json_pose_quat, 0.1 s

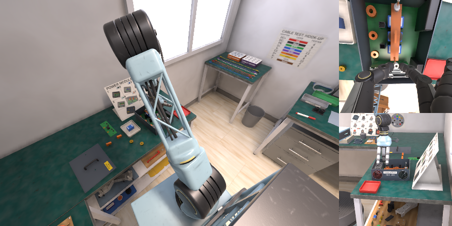R 648 -148 115, 2 -8 -100, 22 -97 8, 11, tips 0 -16 176, 30 125 157, 0 18 180, -30 123 158. Camera 7 160 862, 57 -38 -73, -55 -84 0
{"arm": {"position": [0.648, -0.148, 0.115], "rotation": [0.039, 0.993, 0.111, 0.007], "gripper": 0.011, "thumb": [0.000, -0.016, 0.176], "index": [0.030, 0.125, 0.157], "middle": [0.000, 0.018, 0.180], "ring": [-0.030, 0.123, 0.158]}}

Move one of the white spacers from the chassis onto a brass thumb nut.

{"arm": {"position": [0.648, -0.150, 0.125], "rotation": [0.039, 0.993, 0.111, 0.006], "gripper": 0.000, "thumb": [0.000, -0.009, 0.173], "middle": [0.000, 0.014, 0.178], "ring": [-0.030, 0.125, 0.157]}}
